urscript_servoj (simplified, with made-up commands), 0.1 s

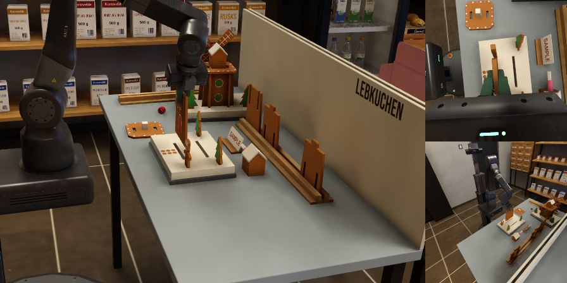R joints 12 21 93 27 73 -110, 444 -45 207, 2 44 -90, 100 -3 0, 8. Torso joints 426. Base. Camera -9 -1570 775, 31 86 -40, 95 -32 4
servoj([0.2145, 0.3608, 1.6287, 0.4690, 1.2721, -1.9189])
rq_move(237)
set_torso([0.426])
set_base([0.000, 0.000, 0.0000])

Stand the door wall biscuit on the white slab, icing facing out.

servoj([0.2191, 0.3753, 1.6542, 0.4719, 1.2448, -1.9558])
set_base([0.000, 0.000, -0.0001])
